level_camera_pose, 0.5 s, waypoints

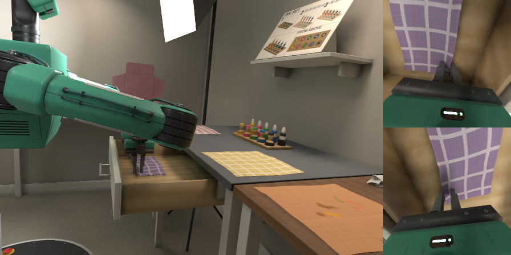R -186 347 938, -1 100 0, 95 1 32, 16. L -248 347 1112, -1 100 -1, -95 -1 -31, 16. Base. Camera 1040, 1 17 99, 100 -8 0
R454587484499600500595501532016 L438587528499600499405499469016 B500500500

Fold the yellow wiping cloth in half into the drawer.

R451585483499600500595501532050 L436585527499600500405499469050 B499500500
